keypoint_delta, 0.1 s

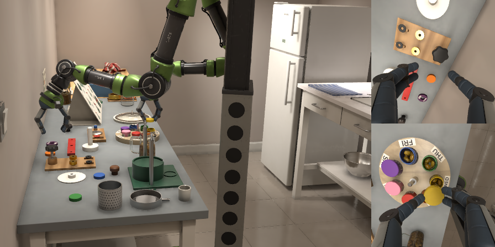R -152 565 2035, 0 100 0, 91 0 41, 32, tips 0 -24 144, 12 25 146, -12 25 146. L -496 523 1683, 2 100 1, -88 2 -47, 58, tips 0 39 145, 12 -36 147, -12 -37 147. Base. Camera 665, 1 28 96, 100 -3 0

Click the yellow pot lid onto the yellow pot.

R506519513513501510488501494t500524491i500481494m500481494 L500500500495501497503500501t500500500i500499500m500500500 B500500500
